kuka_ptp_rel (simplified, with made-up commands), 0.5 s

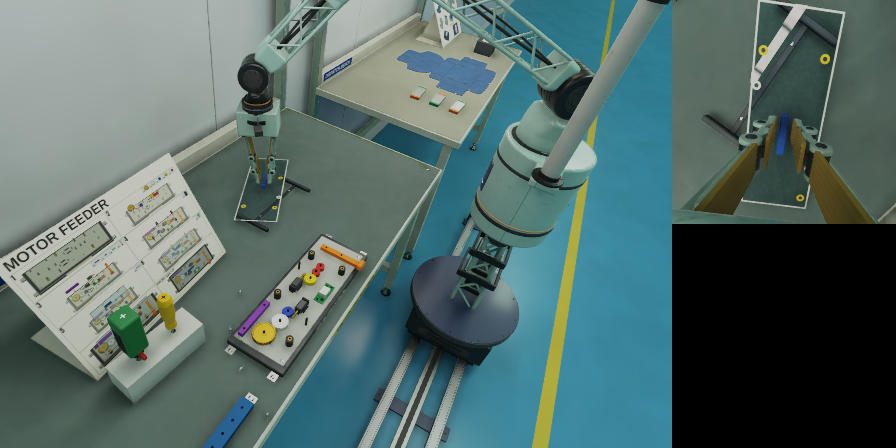R joints -33 60 81 4 44 -88, 769 494 860, -10 -1 -100, 88 48 -9, 25. Torso joints 219. Base. Camera 113 1393 1705, 28 -68 -68, -86 -49 13

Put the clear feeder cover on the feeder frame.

PTP_REL {A1 0.10, A2 0.70, A3 0.14, A4 0.59, A5 -0.98, A6 -0.64}
